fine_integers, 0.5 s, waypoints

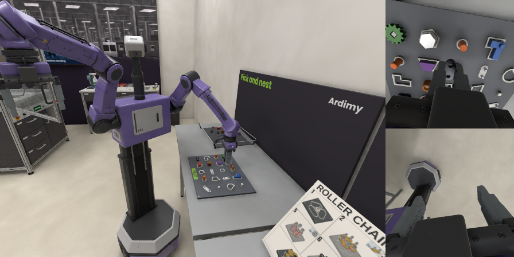R 350 -472 1369, 0 0 -100, 0 -100 0, 94. L 528 259 960, -1 0 -100, 79 -62 -1, 18. Base. Camera 996 -501 1515, -65 65 -39, 70 71 1
34968,-47207,136877,31408,-8,15,9400,52751,25930,95958,-28157,-13739,115,1764,0,0,0

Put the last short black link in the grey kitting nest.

34995,-47243,136793,31413,-16,19,9400,58152,18312,93358,-28105,-14011,81,4,44,-8,-1
